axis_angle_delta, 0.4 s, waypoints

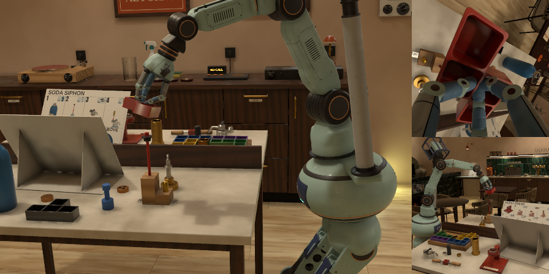R 576 212 1197, 52 12 -85, 84 -28 47, 0, tips 0 -14 145, 5 0 146, -4 0 146. Base. Camera 353 1673 1493, 2 -96 -27, -100 -1 -4

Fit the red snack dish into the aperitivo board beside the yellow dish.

position: -5.5 -13.3 1.7; rotation: -0.34 0.72 -0.61 18.1; gripper: 2.6; thumb: 0.0 2.0 -1.2; index: -3.0 -1.4 -2.6; middle: 3.1 -1.5 -2.7
base: 0.0 0.0 0.0
